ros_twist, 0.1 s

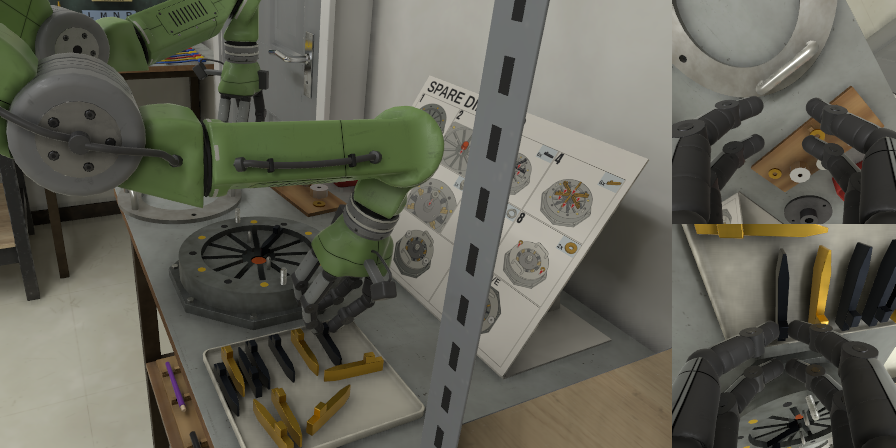R 455 -100 39, -23 25 -94, -97 -14 20, 5, tips 19 -11 147, 18 11 148, -18 8 147, -18 -8 147. L 437 371 109, 0 0 -100, 52 85 0, 34, tips 18 25 147, 18 -25 147, -18 -25 147, -18 25 147. Base. Camera 257 -685 472, 30 84 -44, 95 -31 6

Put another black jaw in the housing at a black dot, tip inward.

right_twist: {linear: {x: 0.000, y: 0.000, z: 0.000}, angular: {x: 0.00, y: 0.00, z: 0.00}}
right_gripper: {position: 0.000}
right_thumb: {thumb_x: 0.000, thumb_y: 0.045, thumb_z: -0.018}
right_index: {index_x: 0.000, index_y: -0.063, index_z: -0.023}
right_middle: {middle_x: 0.000, middle_y: -0.043, middle_z: -0.024}
right_ring: {ring_x: 0.000, ring_y: 0.042, ring_z: -0.024}
left_twist: {linear: {x: 0.000, y: 0.000, z: 0.000}, angular: {x: 0.00, y: 0.00, z: 0.00}}
left_gripper: {position: 0.034}
left_thumb: {thumb_x: 0.000, thumb_y: 0.000, thumb_z: 0.000}
left_index: {index_x: 0.000, index_y: 0.000, index_z: 0.000}
left_middle: {middle_x: 0.000, middle_y: 0.000, middle_z: 0.000}
left_ring: {ring_x: 0.000, ring_y: 0.000, ring_z: 0.000}
cmd_vel: {linear: {x: 0.000, y: 0.000}, angular: {z: 0.00}}
